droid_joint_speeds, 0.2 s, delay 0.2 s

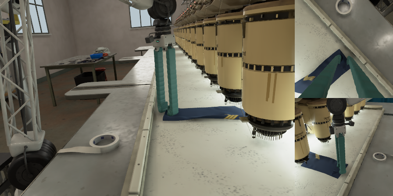R joints -23 2 114 0 64 -17, 569 215 31, 1 0 -100, -65 76 -1, 35. Torso joints 112. Camera 575 -648 352, -10 95 -30, 99 8 -8

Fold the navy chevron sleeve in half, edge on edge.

[-0.02, -0.01, 0.01, 0.00, 0.00, 0.02, 1.00, 0.000]
